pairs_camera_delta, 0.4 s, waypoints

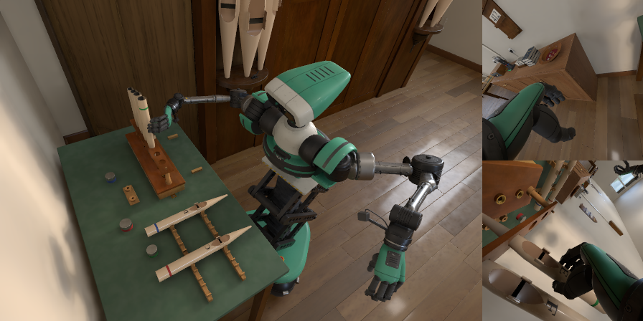R -421 -154 1283, -82 35 -45, 56 64 -53, 32, tips 16 23 125, 22 70 126, 3 70 125, -12 69 121, -27 65 110. L 381 354 829, -7 70 71, 33 -65 68, 62, tips 15 -9 125, 21 -85 126, 4 -86 125, -12 -86 122, -26 -84 111. Base. Camera 1093, 6 -71 -70

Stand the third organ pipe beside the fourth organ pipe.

R: position x=+0 y=+0 z=+0 grip=+6 thumb thumb_x=-1 thumb_y=-3 thumb_z=+0 index index_x=+0 index_y=+4 index_z=+0 middle middle_x=+0 middle_y=+3 middle_z=+0 ring ring_x=+0 ring_y=+5 ring_z=+0 little little_x=+0 little_y=+5 little_z=+0 | L: position x=+0 y=+0 z=+0 thumb thumb_x=+0 thumb_y=+0 thumb_z=+0 index index_x=+0 index_y=+1 index_z=+0 middle middle_x=+0 middle_y=+0 middle_z=+0 ring ring_x=+0 ring_y=+0 ring_z=+0 little little_x=-1 little_y=-4 little_z=-2 | base forward=+0 left=+0 turn_left=+0.0
